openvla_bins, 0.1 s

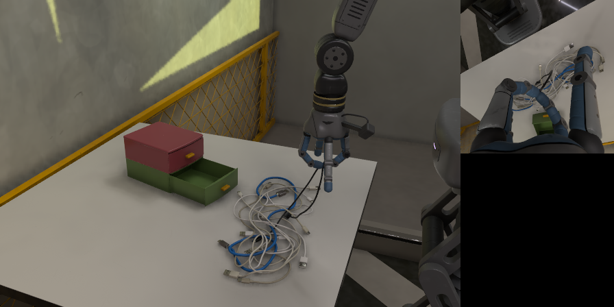R 184 29 928, 0 91 42, -100 -2 4, 0, tips 0 -5 111, 80 0 120, 0 6 111, -76 0 122. Camera 579, 0 -91 -42

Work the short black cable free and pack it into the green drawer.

125 118 125 128 128 128 0 128 128 128 128 128 128 128 128 128 128 128 128
